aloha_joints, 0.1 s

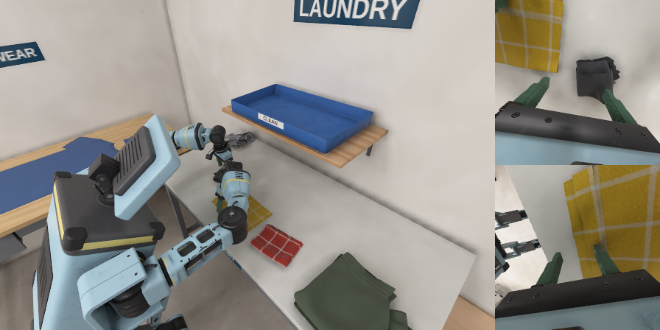R joints 122 3 -90 64 -74 100 -31, 518 12 31, -34 0 -94, 94 5 -34, 59. L joints 130 26 -90 69 92 -92 -137, 650 186 101, 9 -1 -100, 0 100 -1, 101. Torso joints 321. Base. Camera 156 -708 860, 47 66 -59, 79 -61 -6
[2.277, 0.458, -1.570, 1.200, 1.607, -1.604, -2.398, 0.92, 2.125, 0.056, -1.565, 1.113, -1.286, 1.739, -0.537, 0.54, 0.321, 0.000, 0.000, 0.000]

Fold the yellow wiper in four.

[2.277, 0.458, -1.570, 1.201, 1.607, -1.604, -2.396, 0.92, 2.155, 0.104, -1.556, 1.185, -1.293, 1.738, -0.512, 0.54, 0.321, 0.000, 0.000, 0.000]
